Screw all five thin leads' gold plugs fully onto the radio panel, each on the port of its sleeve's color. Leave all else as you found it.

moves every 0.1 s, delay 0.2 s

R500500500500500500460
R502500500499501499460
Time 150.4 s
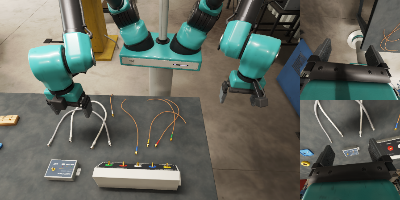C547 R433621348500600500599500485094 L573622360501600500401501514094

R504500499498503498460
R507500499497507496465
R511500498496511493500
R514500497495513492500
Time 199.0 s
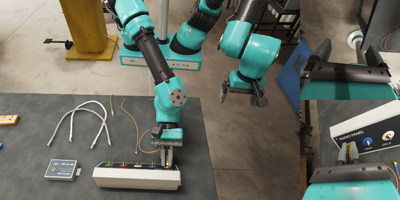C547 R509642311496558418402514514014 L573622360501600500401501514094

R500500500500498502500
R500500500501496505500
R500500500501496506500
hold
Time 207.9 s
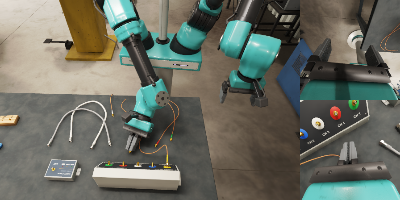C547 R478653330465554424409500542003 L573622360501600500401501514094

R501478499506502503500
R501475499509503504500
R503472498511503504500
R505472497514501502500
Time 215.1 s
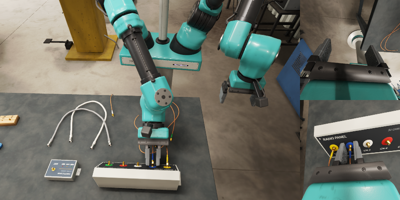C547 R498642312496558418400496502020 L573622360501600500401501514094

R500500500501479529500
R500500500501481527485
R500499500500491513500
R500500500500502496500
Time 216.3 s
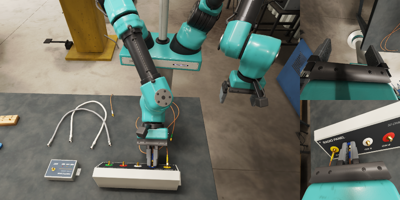C547 R498642312497558419403516516008 L573622360501600500401501514094

R499500500498527462500
R499500501499524466510
R499500501500512482508
R499500501500498502500
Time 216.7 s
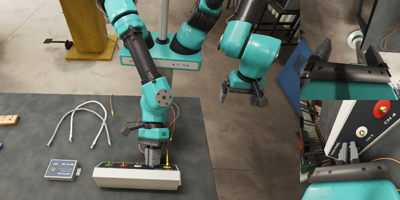C547 R498642312496558418440564548008 L573622360501600500401501514094

R500500500501485522500
R501500500502475536500
R501500500502470542500
R500500500502469543500
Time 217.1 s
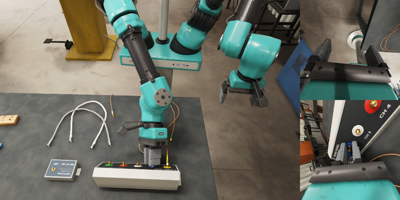C547 R497642312496558419441565549016 L573622360501600500401501514094

R500500500501470543500
R500500500501470542500
R500500500502470542500
R499500500502470543500
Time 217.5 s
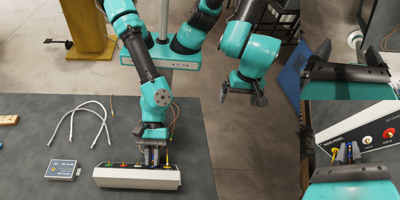C547 R498642312496558418401510512016 L573622360501600500401501514094

R500500500502469543500
R500500500502469542500
R500500499502470542500
R500500500502470543500
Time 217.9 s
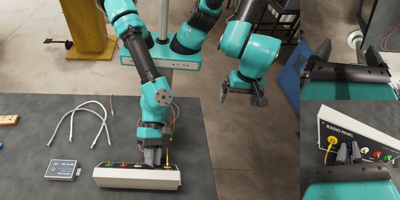C547 R498642312496558419420449468016 L573622360501600500401501514094

R500500500502469543500
R500500500501469542500
R500500500501470542500
R501500500502473539485
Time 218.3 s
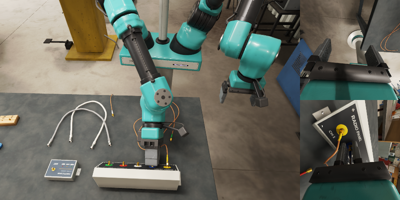C547 R498642312496558419487419443016 L573622360501600500401501514094

hold
R500500500500501498500
R499500500499515478500
R499500500499525464500
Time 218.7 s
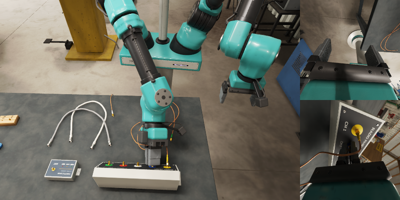C547 R498642312496558419547429447008 L573622360501600500401501514094

R499500500498530459500
R499500500498531457500
R499501500498531457500
R499501501499530458500
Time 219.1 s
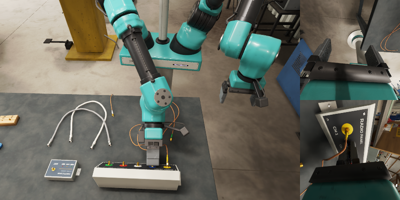C547 R498642312496558418493418443008 L573622360501600500401501514094

R499501501499530458500
R499501501499531457500
R500501501498531457500
R500501501498530458500
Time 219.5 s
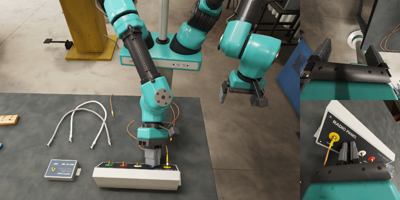C547 R498642312496558418424446465008 L573622360501600500401501514094

R500501501499530457500
R500501501499530457500
R500501501499531457500
R500501501499530458500
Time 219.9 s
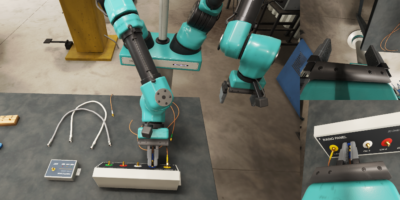C547 R498642311496558418400506508008 L573622360501600500401501514094

R500501501499530457500
R500501501499528461500
R500501501499518476500
hold
